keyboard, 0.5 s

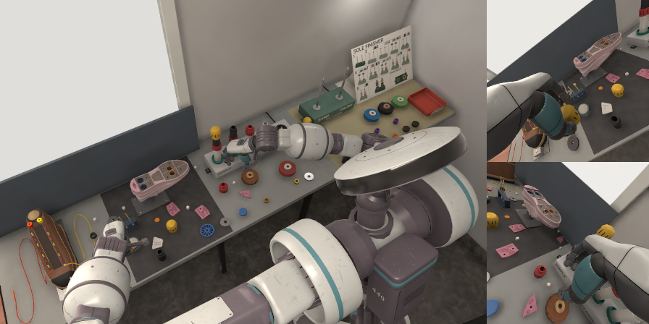R -14 1240 877, 0 100 0, -86 0 52, 51, tips 21 22 153, 34 94 155, 9 94 155. L -408 1200 495, 0 100 0, 48 0 -88, 35, tips 21 -29 153, 34 -85 155, 8 -84 154. Base. Camera 1403, 1 81 58, 100 -1 0

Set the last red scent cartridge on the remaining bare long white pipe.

R> a57 f71 s26 q8 x1 L> d35 r102 w48 x15
